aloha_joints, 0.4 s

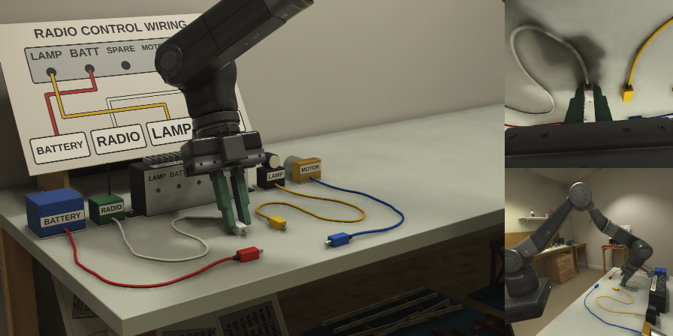R joints 7 61 63 18 75 -142, 606 -58 19, -25 33 -91, -79 -61 0, 13. Torso joints 446. Camera 391 922 355, 18 -95 -25, -98 -18 -2
[0.115, 1.059, 1.098, 0.315, 1.304, -2.475, 0.12, 0.446]

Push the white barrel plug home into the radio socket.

[0.142, 0.968, 1.152, 0.386, 1.269, -2.261, 0.00, 0.446]
